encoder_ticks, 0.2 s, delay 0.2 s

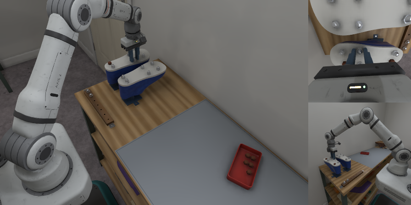R joints -30 41 79 0 60 -64, 603 319 154, 0 0 -100, -100 -8 0, 24. Torso joints 441. Base. Camera 148 -484 810, 40 55 -73, 82 -57 2
1701,2513,2948,2046,2731,1319,24,441,0,0,2048

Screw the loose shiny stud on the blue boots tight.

1701,2513,2949,2047,2731,1076,0,441,0,0,2048
